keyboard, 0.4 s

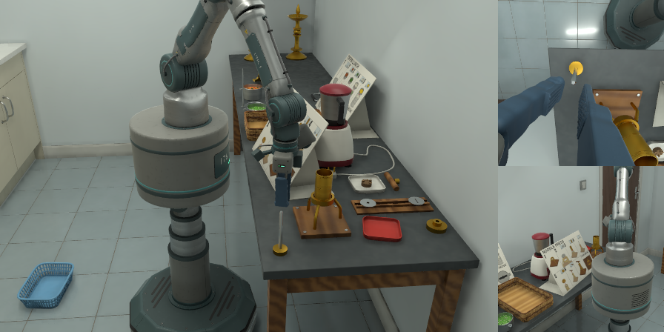R 89 653 1103, 0 100 1, 20 -1 98, 26. Base. Camera 825, 0 45 89, 100 1 0

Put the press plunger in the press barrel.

> a2 f18 s5
